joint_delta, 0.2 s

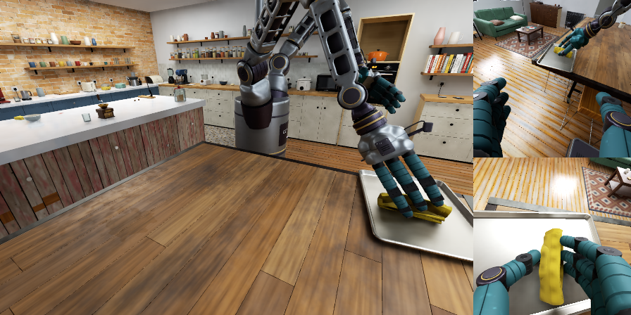R joints 19 34 -17 109 144 13 -95, 760 -577 1128, 63 -15 -77, 4 -98 22, 43, tips 0 -41 231, 37 29 233, 0 30 234, -37 40 235. L joints 17 23 13 134 -94 -32 119, 598 -29 1299, 36 -79 -50, -89 -45 8, 202, tips 0 120 232, 37 -117 234, 0 -117 234, -37 -117 234. Torso joints 312. Camera 589 -1283 1507, -47 78 -42, 86 51 -2

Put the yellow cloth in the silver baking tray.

R498499499500501498501485t500515496i500497499m500497499r500482495
